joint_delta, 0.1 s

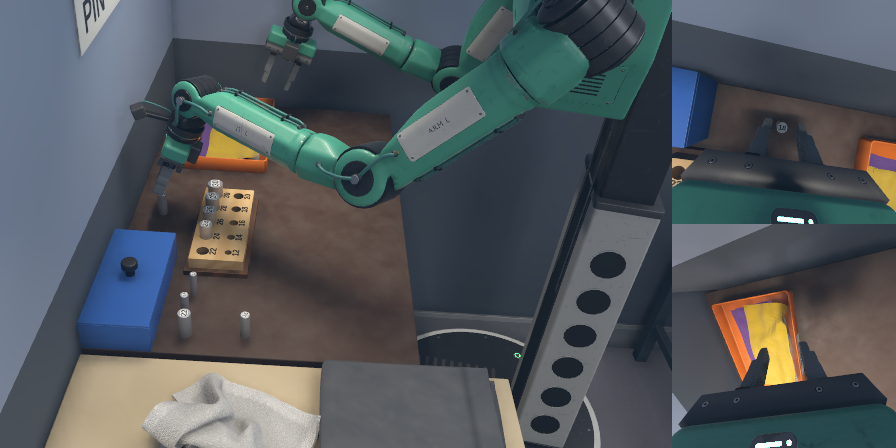R joints 20 14 -4 95 17 -95 85, 634 -303 125, 31 6 -95, -93 -18 -31, 45. L joints 40 1 -28 59 6 -76 35, 762 117 77, 37 6 -93, 19 -98 1, 35. Torso joints 796. Base. Camera 272 1252 899, 9 -80 -60, -98 -18 8

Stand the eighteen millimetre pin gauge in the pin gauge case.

L499499500493499508500500 B500500500
